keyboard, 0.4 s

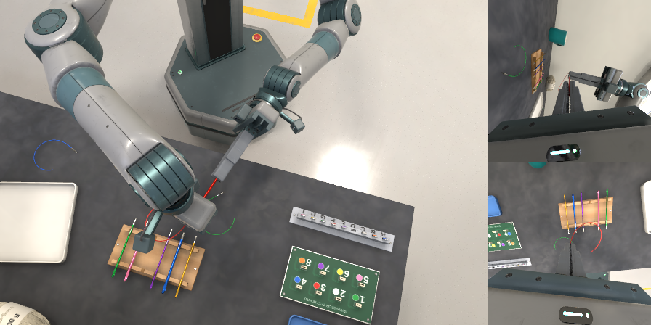R -111 752 164, 0 100 0, -85 0 52, 2. L -52 761 260, -53 -1 -85, 34 -92 -20, 4. Camera 1775, 0 94 35, 100 0 0

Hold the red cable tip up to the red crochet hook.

R> x2 L> d1 w1 k23 l38 x4
